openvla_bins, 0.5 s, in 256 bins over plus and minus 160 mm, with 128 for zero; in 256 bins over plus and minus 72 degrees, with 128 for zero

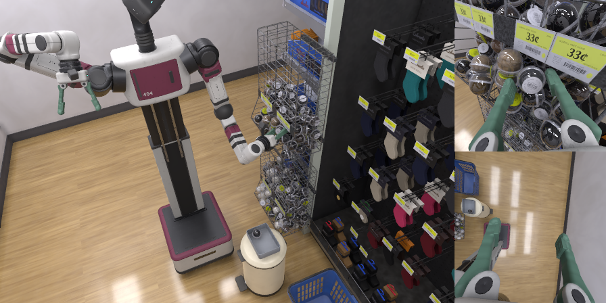R -484 -139 1095, 8 95 30, -98 13 -16, 100. L 242 -94 1568, 64 -45 62, 68 -3 -73, 56. Camera 1990, -9 -72 -69

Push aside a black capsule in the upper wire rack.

128 128 128 128 128 128 255 130 127 129 128 128 128 114
